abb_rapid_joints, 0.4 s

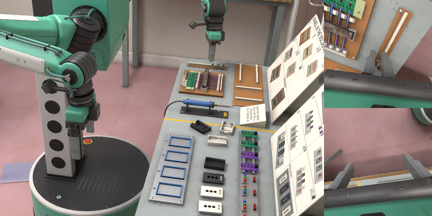R joints 65 131 -68 116 106 -85 -12, 208 -661 928, 0 0 -100, 0 100 0, 110. L joints 98 44 -101 118 -87 76 -95, 498 147 832, 2 -10 -99, -21 97 -10, 13. Torso joints 493. Base. Camera 543 -1580 1621, -12 85 -52, 99 16 3
T_ROB_R: MoveAbsJ [64.7,130.9,-68.1,116.5,105.6,-84.8,-12.0], vmax, fine, tool0;
T_ROB_R: g_MoveTo 110.0;
T_ROB_L: MoveAbsJ [97.6,44.1,-101.1,118.2,-87.3,76.5,-94.6], vmax, fine, tool0;
T_ROB_L: g_MoveTo 12.8;
Set_torso [492.8];
Set_base [0.0,0.0,0.0];

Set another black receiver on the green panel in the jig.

T_ROB_L: MoveAbsJ [95.7,46.3,-101.4,116.2,-87.9,75.7,-109.9], vmax, fine, tool0;
Set_base [0.0,0.1,0.0];
